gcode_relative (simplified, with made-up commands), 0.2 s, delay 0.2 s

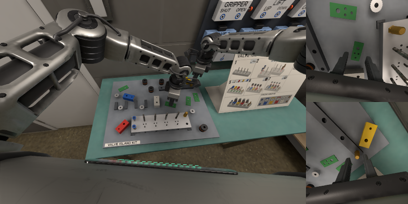R 555 -204 902, 0 0 -100, 93 -37 0, 30. L 417 -75 881, 0 0 -100, -97 23 0, 44. Base. Head 4 57. Camera 110 5 1329, 54 4 -84, 7 -100 0

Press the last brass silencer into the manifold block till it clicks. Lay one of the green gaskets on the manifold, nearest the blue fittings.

T1 G91 G1 X0.3 Y0.1 Z-2.1 A0.0 B0.0 C0.0 S24.2
T2 G91 G1 X0.6 Y0.8 Z-1.2
